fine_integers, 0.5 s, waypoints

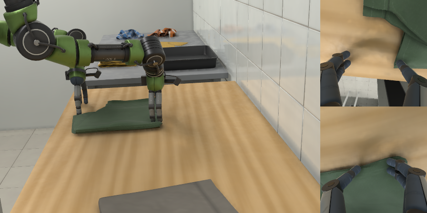R 515 -79 25, 1 0 -100, -30 -96 0, 59, tips 0 -39 145, 12 38 147, -12 38 146. L 271 127 20, 0 2 -100, -16 -99 -2, 106, tips 0 62 145, 12 -61 147, -12 -61 146. Base. Camera 253 -1423 500, 19 93 -31, 98 -21 -5
51538,-7866,2493,31059,-4696,92,5942,0,-3874,14531,1152,3776,14664,-1151,3779,14634,27105,12686,1958,-31127,2476,-16,10614,0,6217,14530,1152,-6112,14681,-1152,-6103,14650,0,0,0

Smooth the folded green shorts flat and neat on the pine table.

51538,-7866,3493,31016,-4921,122,5986,0,-4023,14543,1151,3811,14668,-1152,3787,14728,27300,12643,2758,-30948,2497,51,10548,0,6216,14630,1152,-6069,14605,-1152,-6102,14636,-12,-32,-1
